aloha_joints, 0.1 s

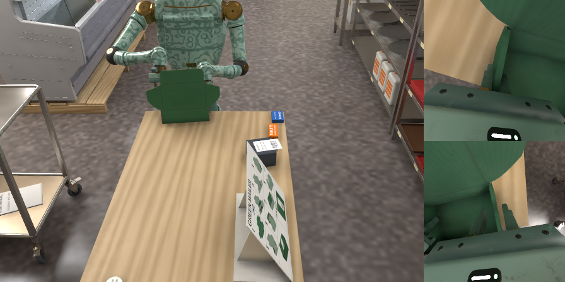R joints 59 34 -68 117 69 -110 99, 492 -122 119, 50 4 -87, 11 -99 2, 34. L joints 23 11 -38 107 35 -114 82, 481 114 28, 48 7 -87, 11 -99 -1, 9. Torso joints 333. Base. Camera 2354 297 1176, -81 -7 -58, -6 100 -4
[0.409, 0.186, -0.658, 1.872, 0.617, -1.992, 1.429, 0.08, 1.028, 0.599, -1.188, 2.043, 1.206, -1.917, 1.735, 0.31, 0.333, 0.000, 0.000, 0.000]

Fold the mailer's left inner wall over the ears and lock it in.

[0.410, 0.198, -0.674, 1.869, 0.584, -1.965, 1.426, 0.04, 1.030, 0.598, -1.188, 2.042, 1.208, -1.919, 1.735, 0.31, 0.333, 0.000, 0.000, 0.000]
